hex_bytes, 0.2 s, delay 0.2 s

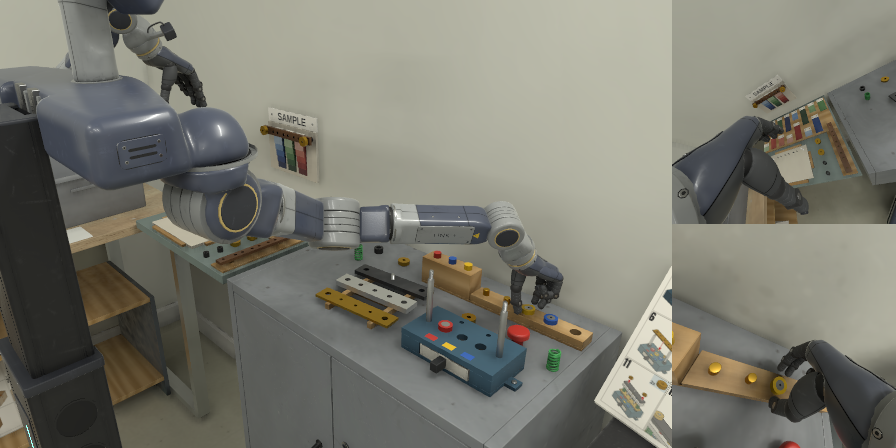R 382 615 981, 0 100 0, 89 0 46, 39, tips 15 20 125, 24 74 125, 6 74 125, -10 40 66, -21 39 59. L -351 252 1256, 0 100 -1, -54 0 -84, 96, tips 15 12 123, 21 -106 124, 4 -106 125, -13 -107 122, -28 -104 102. Base. Camera 1555, -1 40 92, 100 2 0

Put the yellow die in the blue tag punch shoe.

800800800800800800A7680184F8008007BF8008017C2801800800800800800800800800800800800800000800800800800800800800800800800800800800800800800800800
